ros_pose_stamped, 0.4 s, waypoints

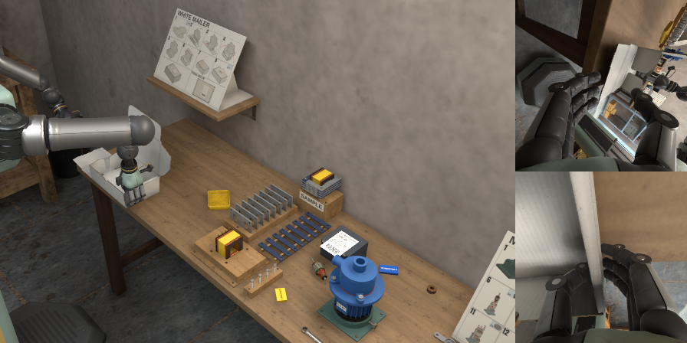R 468 -140 831, -1 6 -100, 0 -100 -6, 3, tips 0 -13 143, 23 7 146, 0 8 146, -23 8 146. L 507 316 869, 1 -78 -63, 22 -61 76, 48, tips 0 56 145, 23 -10 147, 0 -10 147, -23 -10 147. Base. Camera -365 -1658 2160, 57 58 -58, 72 -69 2
right_pose: {position: {x: 0.4682, y: -0.1396, z: 0.8311}, orientation: {x: -1.000, y: -0.002, z: 0.004, w: 0.028}}
right_gripper: {position: 0.0035}
right_thumb: {thumb_x: 0.0000, thumb_y: -0.0135, thumb_z: 0.1432}
right_index: {index_x: 0.0230, index_y: 0.0069, index_z: 0.1464}
right_middle: {middle_x: 0.0000, middle_y: 0.0077, middle_z: 0.1455}
right_ring: {ring_x: -0.0230, ring_y: 0.0080, ring_z: 0.1465}
left_pose: {position: {x: 0.5066, y: 0.3158, z: 0.8686}, orientation: {x: 0.897, y: 0.102, z: -0.045, w: 0.427}}
left_gripper: {position: 0.0481}
left_thumb: {thumb_x: 0.0000, thumb_y: 0.0559, thumb_z: 0.1451}
left_index: {index_x: 0.0230, index_y: -0.0097, index_z: 0.1468}
left_middle: {middle_x: 0.0000, middle_y: -0.0099, middle_z: 0.1466}
left_ring: {ring_x: -0.0230, ring_y: -0.0101, ring_z: 0.1468}
base: {forward: 0.0000, left: 0.0000, turn_left: 0.000}

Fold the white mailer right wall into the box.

right_pose: {position: {x: 0.4678, y: -0.1463, z: 0.8312}, orientation: {x: -0.989, y: -0.002, z: 0.002, w: 0.151}}
right_gripper: {position: 0.0000}
right_thumb: {thumb_x: 0.0000, thumb_y: 0.0125, thumb_z: 0.1283}
right_index: {index_x: 0.0230, index_y: -0.0079, index_z: 0.1398}
right_middle: {middle_x: 0.0000, middle_y: -0.0033, middle_z: 0.1410}
right_ring: {ring_x: -0.0230, ring_y: -0.0051, ring_z: 0.1411}
left_pose: {position: {x: 0.5059, y: 0.3195, z: 0.8418}, orientation: {x: 0.887, y: 0.007, z: -0.003, w: 0.462}}
left_gripper: {position: 0.0479}
left_thumb: {thumb_x: 0.0000, thumb_y: 0.0556, thumb_z: 0.1451}
left_index: {index_x: 0.0230, index_y: -0.0100, index_z: 0.1471}
left_middle: {middle_x: 0.0000, middle_y: -0.0097, middle_z: 0.1464}
left_ring: {ring_x: -0.0230, ring_y: -0.0098, ring_z: 0.1467}
base: {forward: 0.0000, left: -0.0001, turn_left: 0.000}
